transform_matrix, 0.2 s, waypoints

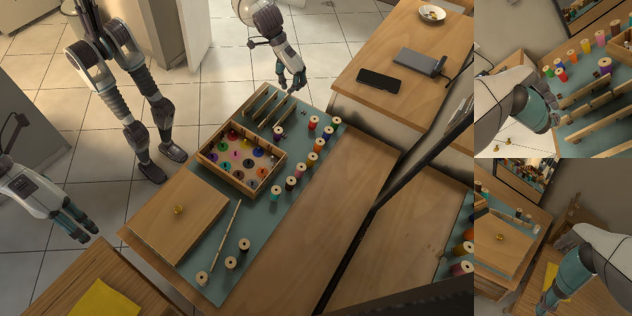R 560 -531 252, 0 0 -100, 100 0 0, 119, tips 21 -14 152, 30 130 154, 6 130 155. L 681 269 91, 6 -1 -100, -100 0 -6, 8, tips 22 -44 152, 30 -71 154, 6 -74 154. Camera 1025 -485 899, -32 41 -85, 79 61 -1
right matrix: 0.000 1.000 0.000 0.560 1.000 0.000 0.000 -0.531 0.000 0.000 -1.000 0.252; gripper: 0.119; thumb: 0.021 -0.014 0.152; index: 0.030 0.130 0.154; middle: 0.006 0.130 0.155
left matrix: 0.001 -0.998 0.065 0.681 -1.000 -0.002 -0.009 0.269 0.009 -0.065 -0.998 0.091; gripper: 0.008; thumb: 0.022 -0.044 0.152; index: 0.030 -0.071 0.154; middle: 0.006 -0.074 0.154

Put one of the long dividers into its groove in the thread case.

right matrix: 0.003 1.000 0.000 0.560 1.000 -0.003 0.000 -0.530 0.000 0.000 -1.000 0.253; thumb: 0.021 -0.013 0.152
left matrix: 0.002 -0.998 0.065 0.681 -1.000 -0.003 -0.008 0.269 0.008 -0.065 -0.998 0.090; gripper: 0.011; thumb: 0.022 -0.043 0.152; index: 0.030 -0.072 0.154; middle: 0.006 -0.072 0.153
